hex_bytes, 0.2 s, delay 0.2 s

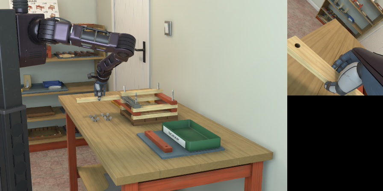R -236 457 1940, -2 100 1, -35 -1 94, 26, tips 13 20 105, 18 58 105, 3 58 106, -10 58 102, -23 54 92. Base. Camera 544, 0 23 97, 100 1 0

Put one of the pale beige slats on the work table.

80A8058CE800800800DD68037EE806800800800800800800800800800800800800800800800
